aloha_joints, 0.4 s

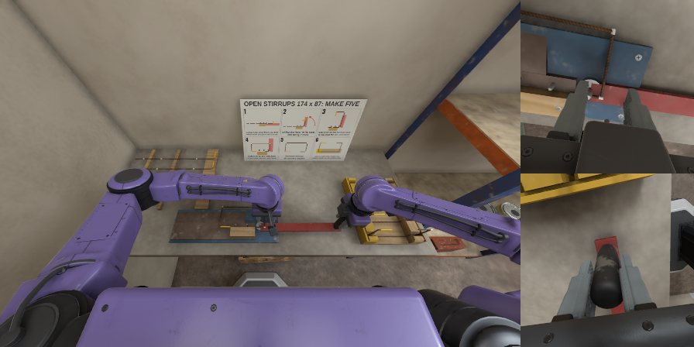R joints 109 84 49 136 -80 -87 -10, 338 -293 80, 0 0 -100, -100 1 0, 30. L joints 72 19 85 109 -78 -103 124, 358 -22 58, 0 0 -100, 0 -100 0, 44. Torso joints 827. Base. Head 0 55. Camera 123 0 682, 57 0 -82, 0 -100 0
[1.259, 0.332, 1.482, 1.906, -1.355, -1.796, 2.157, 0.46, 1.909, 1.472, 0.849, 2.380, -1.393, -1.524, -0.183, 0.32, 0.827, 0.000, 0.000, 0.000, -0.001, 0.960]

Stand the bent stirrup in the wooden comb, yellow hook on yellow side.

[1.246, 0.332, 1.484, 1.870, -1.368, -1.783, 2.118, 0.28, 1.909, 1.470, 0.848, 2.382, -1.393, -1.524, -0.179, 0.44, 0.827, 0.000, 0.000, 0.000, -0.001, 0.958]
